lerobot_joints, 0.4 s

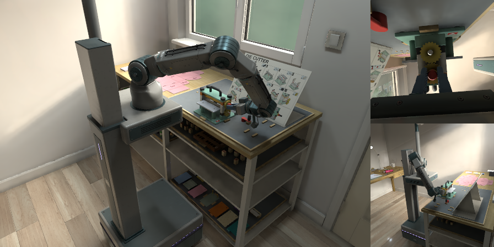R joints 69 67 30 92 19 79 36, 427 -194 109, 1 94 -35, -100 1 0, 18. Torso joints 587. Base. Camera -488 -985 738, 53 67 -52, 78 -62 -2
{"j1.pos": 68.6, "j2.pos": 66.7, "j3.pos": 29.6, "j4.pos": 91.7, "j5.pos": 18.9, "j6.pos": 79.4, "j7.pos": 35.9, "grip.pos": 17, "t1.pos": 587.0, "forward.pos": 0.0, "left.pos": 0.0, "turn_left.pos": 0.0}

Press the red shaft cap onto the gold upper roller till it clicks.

{"j1.pos": 68.6, "j2.pos": 67.1, "j3.pos": 29.4, "j4.pos": 90.6, "j5.pos": 18.8, "j6.pos": 80.4, "j7.pos": 35.9, "grip.pos": 0, "t1.pos": 587.0, "forward.pos": 0.0, "left.pos": 0.0, "turn_left.pos": 0.2}
